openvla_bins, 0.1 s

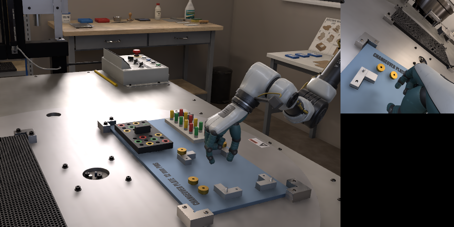R 129 113 1088, -3 94 34, -94 9 -33, 20, tips 15 22 124, 15 71 125, 6 43 74, -10 40 66, -21 39 59. Base. Camera 533, 4 -94 -33

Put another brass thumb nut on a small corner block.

114 132 123 129 107 121 54 128 128 128 128 128 128 128 128 128 128 128 128 128 128 128 128 128 128
